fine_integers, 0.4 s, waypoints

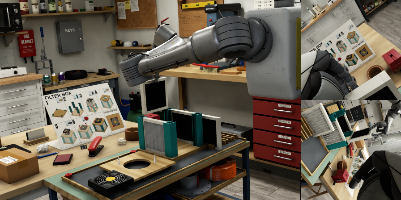R 624 -521 342, 57 1 -82, 5 100 5, 25, tips 14 22 134, 16 80 135, 7 47 80, -11 43 71. L 707 -11 334, 1 0 -100, -100 -2 -1, 14, tips 16 -34 134, 26 -64 136, 7 -65 135, -11 -46 60. Base. Camera -586 1201 617, 72 -66 -21, -69 -72 -7
62427,-52141,34213,786,25360,389,2500,1387,2215,13448,1624,7974,13500,665,4696,7977,-1069,4316,7092,70717,-1071,33426,-22377,22003,-114,1431,1583,-3382,13384,2609,-6383,13561,650,-6483,13499,-1115,-4648,5984,0,0,0

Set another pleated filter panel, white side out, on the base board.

62425,-52160,34201,787,25359,390,2514,1395,2215,13452,1618,7932,13497,659,4710,8002,-1085,4354,7020,70812,-1180,32068,-22376,22008,-111,3,1784,-5891,12487,2316,-4906,12978,650,-5483,13099,-1113,-4651,5977,-1,6,-1
